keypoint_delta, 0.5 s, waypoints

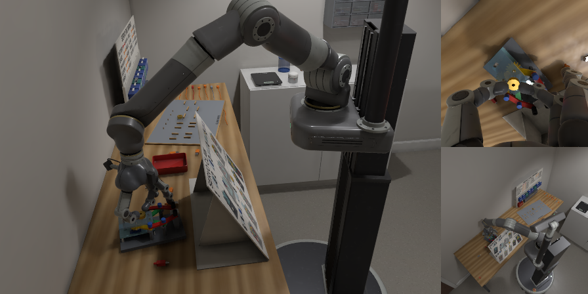R -249 670 809, -1 100 -3, 49 3 87, 17, tips 0 -23 158, 30 100 174, 0 17 160, -30 94 176. Base. Camera 1611, -2 50 87, 100 4 0

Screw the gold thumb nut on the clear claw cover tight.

R500501500498500494500501507t500496500i500498501m500504500r500501500 B500500500
